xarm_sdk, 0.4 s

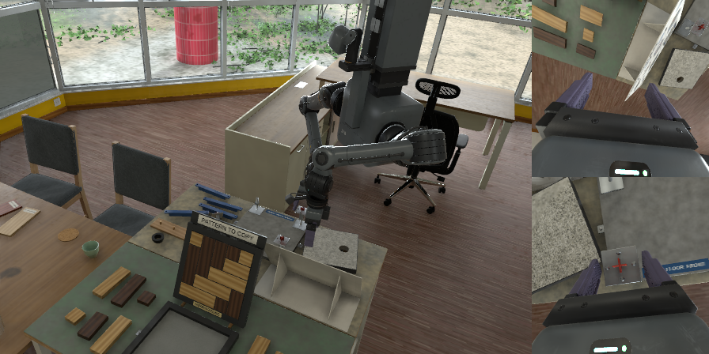R 176 -183 112, 43 40 -81, 68 -73 0, 72. L 429 346 472, 0 0 -100, -60 -80 0, 94. Base. Camera 1016 1296 1413, -33 -77 -55, -93 36 5
right.set_servo_cartesian([176.2, -182.9, 111.6, -180.0, -35.9, 42.9])
right.set_gripper_position(656)
left.set_servo_cartesian([429.2, 346.0, 472.1, 180.0, -0.1, -36.9])
left.set_gripper_position(850)
base.move(0.0, 0.0, 0.0)

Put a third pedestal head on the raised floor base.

right.set_servo_cartesian([186.1, -185.6, 158.2, -179.7, -36.3, 45.1])
base.move(-0.1, 0.0, 0.0)
